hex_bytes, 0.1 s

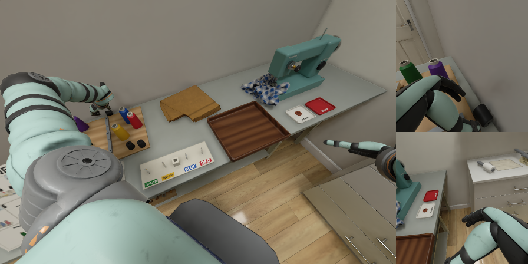R 358 330 177, -26 67 69, 93 36 0, 81, tips 13 -10 103, 18 89 104, 3 90 105. L -581 497 547, -17 84 52, 91 -7 41, 49, tips 13 -8 104, 18 -70 105, 3 -70 106. Base. Head 32 47. Camera 566, -6 81 59, 100 7 0

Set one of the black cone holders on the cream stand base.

8008008008008008000008008008008008008008008008008018038078008008006418008008008008008007FF8047F3800800800800800
